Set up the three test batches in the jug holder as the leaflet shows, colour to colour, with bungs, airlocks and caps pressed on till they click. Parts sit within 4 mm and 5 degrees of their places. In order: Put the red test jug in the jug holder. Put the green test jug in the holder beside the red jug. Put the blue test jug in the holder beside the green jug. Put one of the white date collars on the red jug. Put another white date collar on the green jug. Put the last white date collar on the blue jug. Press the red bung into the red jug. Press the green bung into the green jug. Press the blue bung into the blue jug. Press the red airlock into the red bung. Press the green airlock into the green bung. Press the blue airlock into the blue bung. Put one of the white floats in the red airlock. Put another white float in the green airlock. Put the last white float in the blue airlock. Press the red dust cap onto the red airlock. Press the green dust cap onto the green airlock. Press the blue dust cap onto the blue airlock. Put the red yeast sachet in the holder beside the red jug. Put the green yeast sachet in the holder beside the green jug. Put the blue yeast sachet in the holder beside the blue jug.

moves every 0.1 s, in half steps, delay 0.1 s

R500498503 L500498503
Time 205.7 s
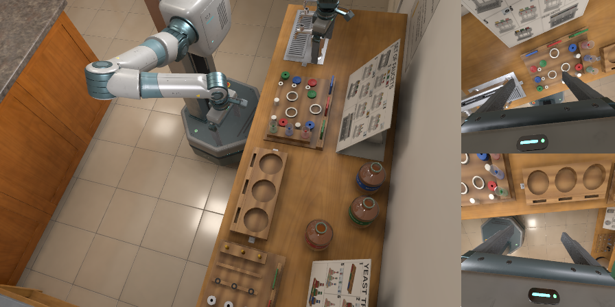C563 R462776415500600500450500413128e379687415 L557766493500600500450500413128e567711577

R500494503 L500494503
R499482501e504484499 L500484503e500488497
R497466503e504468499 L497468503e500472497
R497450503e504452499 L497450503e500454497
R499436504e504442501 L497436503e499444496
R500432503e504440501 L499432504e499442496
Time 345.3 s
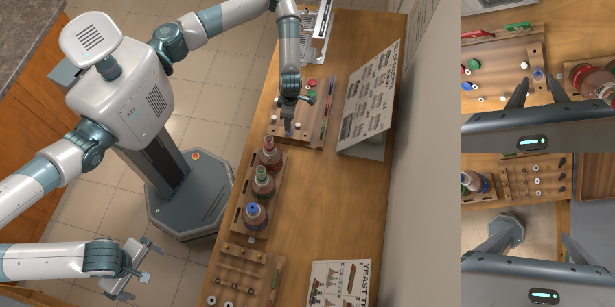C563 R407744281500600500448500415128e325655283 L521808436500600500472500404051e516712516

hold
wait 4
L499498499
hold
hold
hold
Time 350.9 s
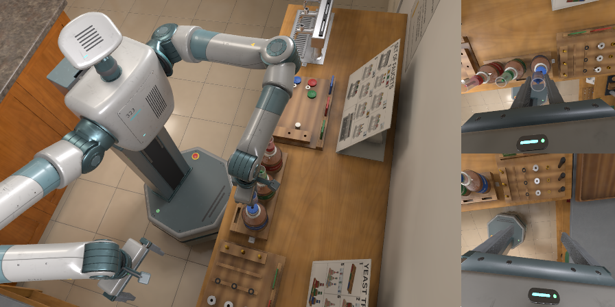C563 R407744281500600500448500415128e325655283 L482770342500600501472501404034e512690420

L496526499
L497518503
hold
hold
L500500503
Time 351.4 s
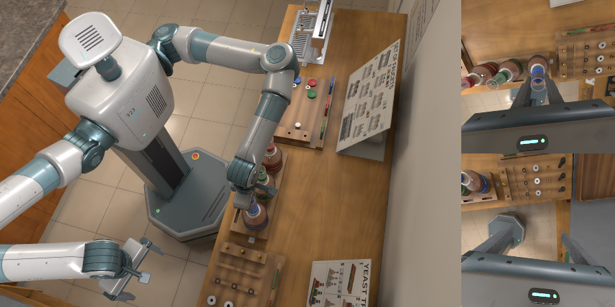C563 R407744281500600500448500415128e325655283 L481775340500600500472500404034e511693418

hold
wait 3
L500496506
hold
hold
hold
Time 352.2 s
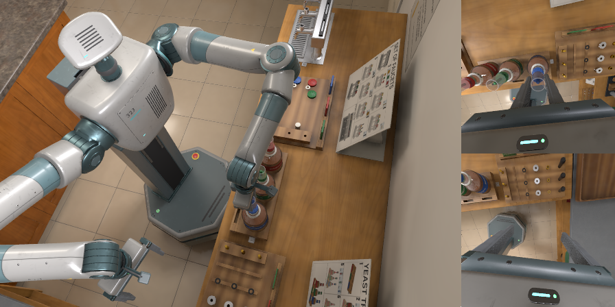C563 R407744281500600500448500415128e325655283 L481775340500600500472500404034e511693419

hold
L500502503
L500506503
L500512503
L500512503
L499510504
hold
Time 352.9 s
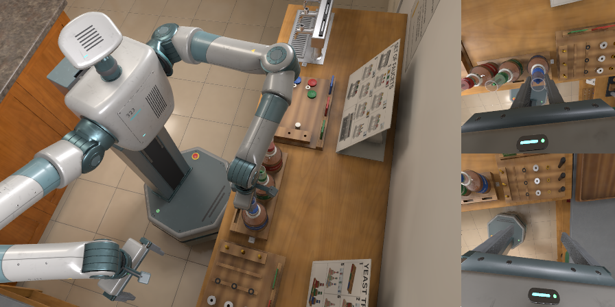C563 R407744281500600500448500415128e325655283 L482777340500600500472500404034e512694419

hold
L500498503
hold
hold
L500508503
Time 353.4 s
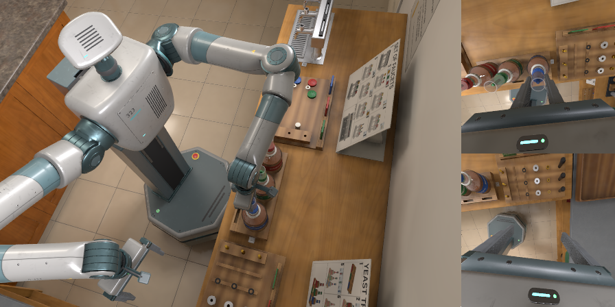C563 R407744281500600500448500415128e325655283 L481777340500600500472500404034e512695419

L500518503
L500528503
L500530503
L500528503
L500526503
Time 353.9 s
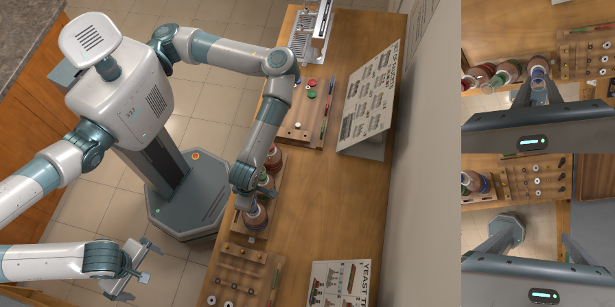C563 R407744281500600500448500415128e325655283 L481782340500600500472500404034e512697418

L500522503
L500522503
hold
hold
hold
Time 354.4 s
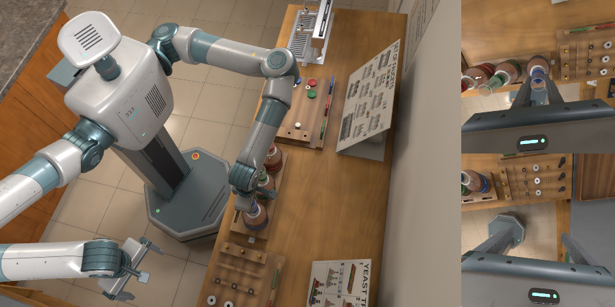C563 R407743281500600500448500415128e325655283 L481783340500600500472500404034e512698418

L500508503
L500496503
L500494503
L500492503
hold
hold
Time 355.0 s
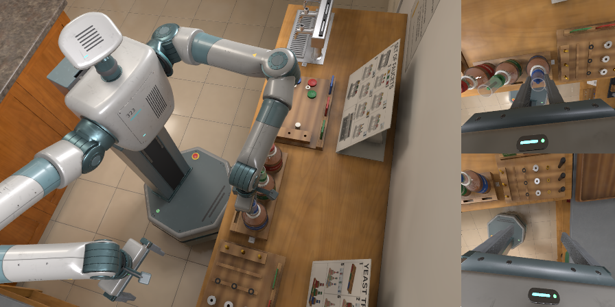C563 R407744281500600500448500415128e325655283 L481783340500600500472500404034e512698418

L500494503499500499512
hold
L500494503
hold
L500496503
L500486503
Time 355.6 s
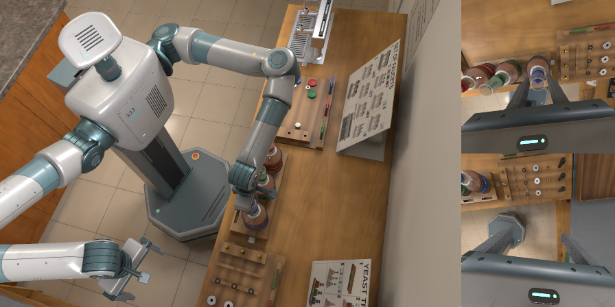C563 R407744281500600500448500415128e325655283 L481782340500600500472500404046e512698418

L499470504
L499448504
L500432508500500500493
L504428535
L510434569
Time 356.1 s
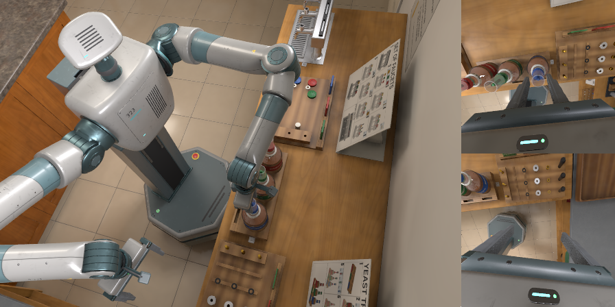C563 R407744281500600500448500415128e325655283 L482776340500600500472500404044e512694419

L516446606e535460593
L522458631e540466616
L524470644e540476627
L525480651e536484634
L524490653e532494638
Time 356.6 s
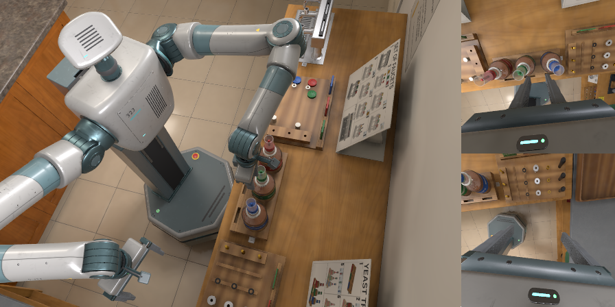C563 R407743281500600500448500415128e325655283 L485765359501600499472499404039e518686437

L525496654e526500644
L526504655e521508650
L526510655e514514651
L526518655e507524656
L526524653e498528656
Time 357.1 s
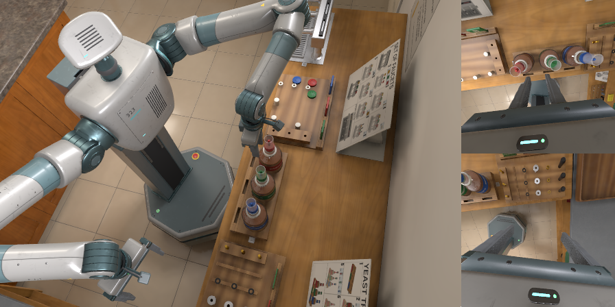C563 R407744281500600500448500415128e324655283 L490765389501600499472499404039e523686467

L528532651e488536657
L528538648e480542657
L528546645e470546656
L528552643
L528560640
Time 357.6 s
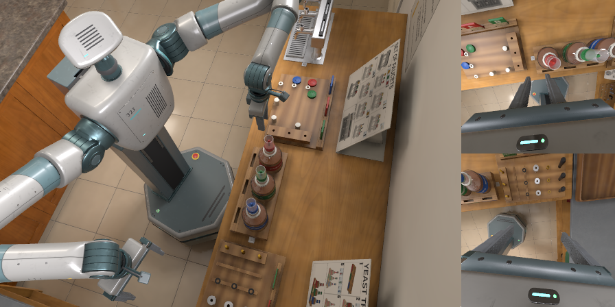C563 R407744281500600500448500415128e324655283 L496771418500600499472499404039e521693499

L528564637
L528570634
L528574631
L528578629
L529580624
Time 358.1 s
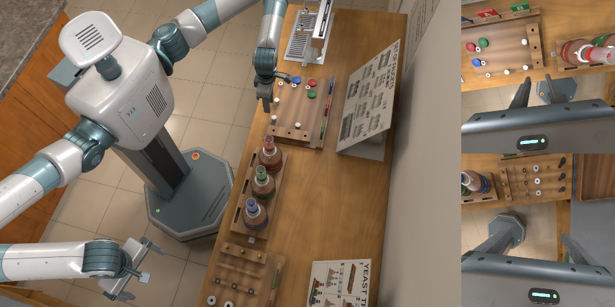C563 R407743281500600500448500415128e325655283 L502784445500600499472499404039e509705529

L529586621
L529592619
L525598612
L523602602
L517596582
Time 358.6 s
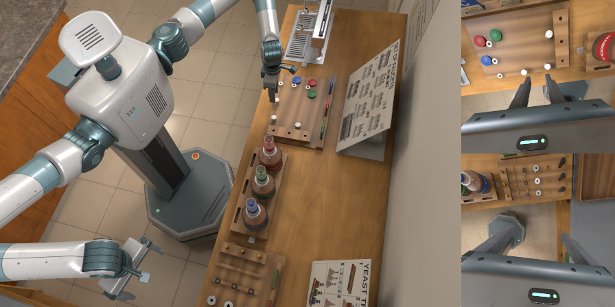C563 R407743281500600500448500415128e325655283 L508802468500600499472499404039e492714549

L513588561
L507570535
L503550520
L500528508
hold
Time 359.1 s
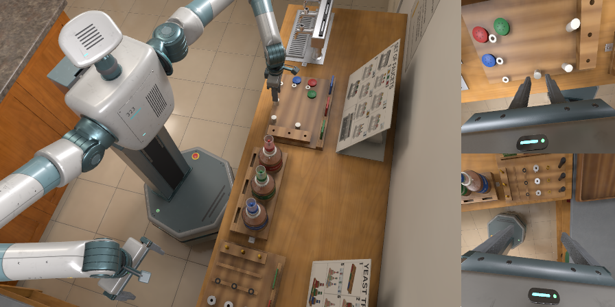C563 R407743281500600500448500415128e325655283 L510819480500600500472500404039e487716554

L499504501
hold
hold
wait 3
L497498497
hold
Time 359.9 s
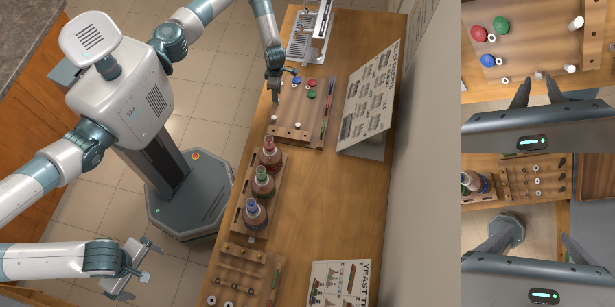C563 R407743281500600500448500415128e325655283 L510820480500600500472500404039e487717553

hold
hold
hold
L497508500
L497518500
L499526501e517502486
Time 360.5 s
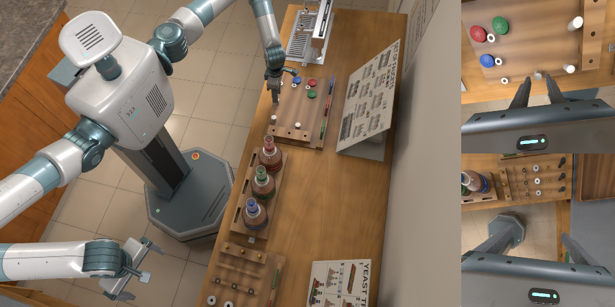C563 R407743281500600500448500415128e325655283 L510821480500600500472500404039e487717553

L499530501e517500486
L500524500
L499516501
L500508500
hold
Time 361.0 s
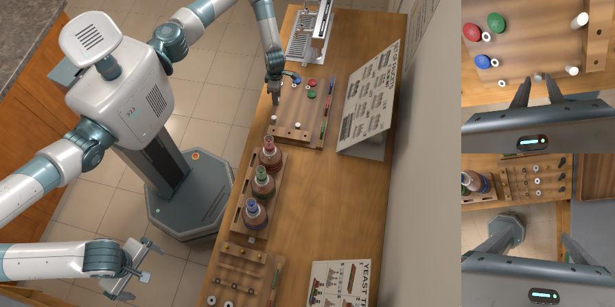C563 R407743281500600500448500415128e325655283 L510826480500600500472500404039e490717551

hold
L497500500500500500461
L497498500
hold
hold
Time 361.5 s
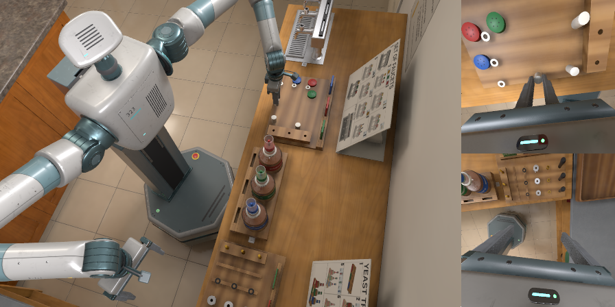C563 R407743281500600500448500415128e325655283 L510826480500600500472500404022e490717551

L499496501
L499484501
L499470499
L497452489
L494436475
L491420449
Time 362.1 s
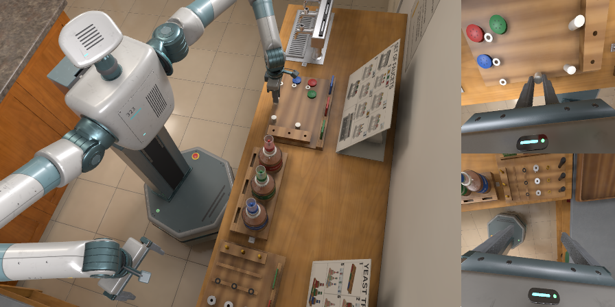C563 R407743281500600500448500415128e325655283 L510822479500600500472500404022e489716552

L487410425
L485406404
L484404394
L482404387e579466412
L479404384e580458405
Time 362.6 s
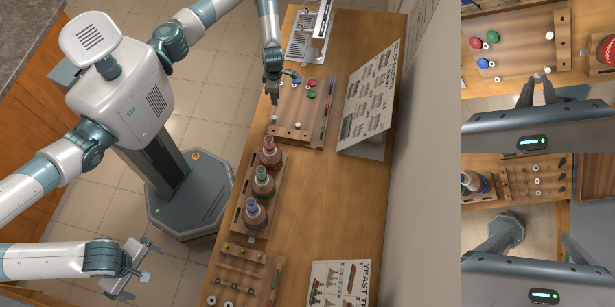C563 R407743281500600500448500415128e325655283 L508804463500600500472500404022e496714545

L479404384e579454395
L480404387e571448391
L480402387
L480402387
L480402387
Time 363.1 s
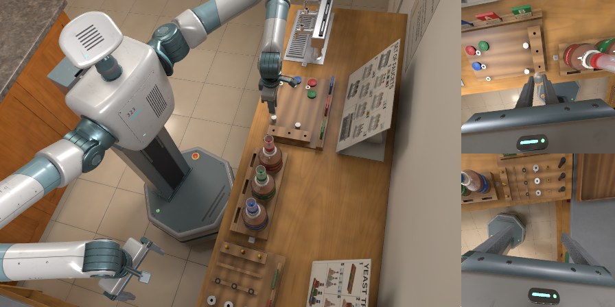C563 R407744281500600500448500415128e325655283 L505785440500600500472500404022e511704525

L480402387
L479406384e536430372
L478410383
L481418386
L482432393
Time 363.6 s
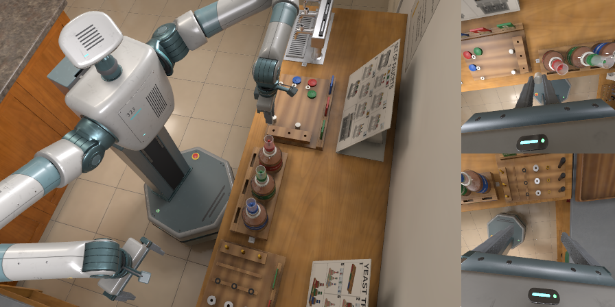C563 R407743281500600500448500415128e325655283 L502767416500600500472501404022e520691501

L485454410
L488478429
L491500458
L494514480
L497518494
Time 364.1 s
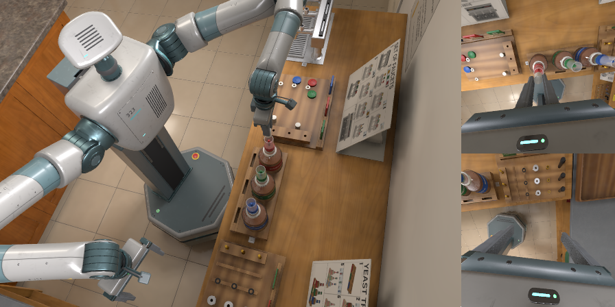C563 R407744281500600500448500415128e325655283 L499760401500600500472500404022e522685483

L500516500
hold
hold
hold
hold
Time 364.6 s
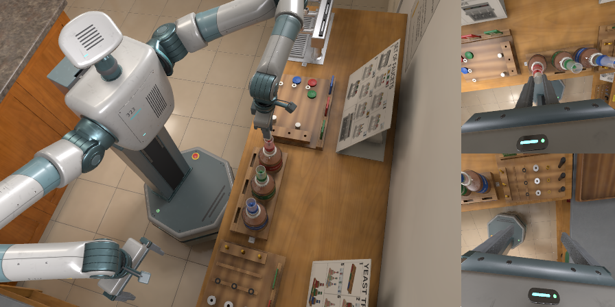C563 R407744281500600500448500415128e325655283 L499763400500600500472500404022e523687481

hold
hold
L499498504
L499498507
hold
L499500504
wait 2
L500510503e500500497
L500520503
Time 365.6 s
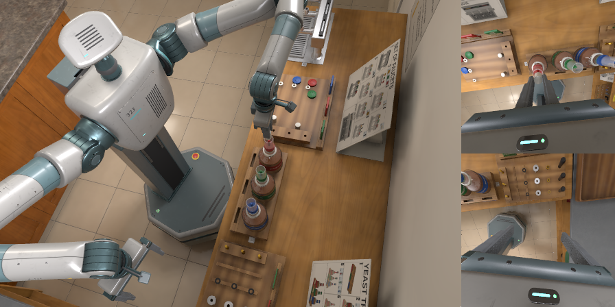C563 R407744281500600500448500415128e325655283 L499763401500600500472500404022e523687482

L500532503
L499540501
L499542501
L499540501
L500530503
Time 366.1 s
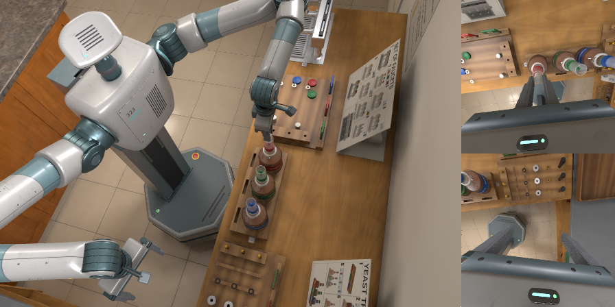C563 R407744281500600500448500415128e325655283 L499769400500600500472500404022e524690481

L500520503
hold
hold
hold
L499500501
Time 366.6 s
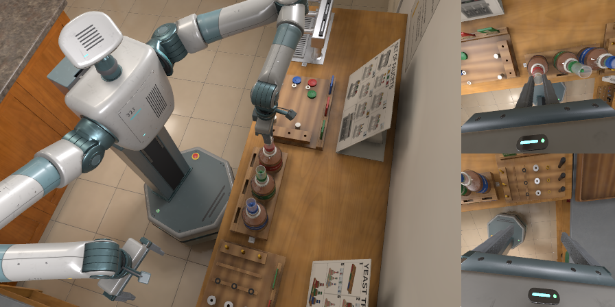C563 R407744281500600500448500415128e325655283 L499774401500600500472500404022e524692481

hold
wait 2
L499498504500500500510
L499498504500500500509
hold
L499490501
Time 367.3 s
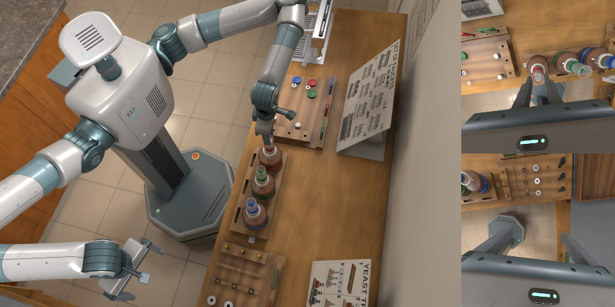C563 R407744281500600500448500415128e325655283 L499774401500600500472500404031e524693481

L499480504500500500508
L502470518
L506466540
L510478569e488492575
L515496596e484508602
